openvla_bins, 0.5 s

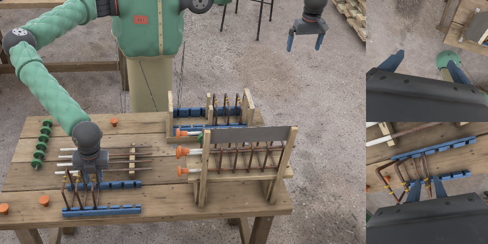R -303 194 1302, -5 74 67, 100 -1 9, 32. L 491 -304 1561, -2 73 68, -99 7 -10, 110. Base. Camera 1154, 2 -74 -68

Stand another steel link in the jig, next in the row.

128 129 129 128 128 128 0 128 128 128 128 128 128 255 128 128 128
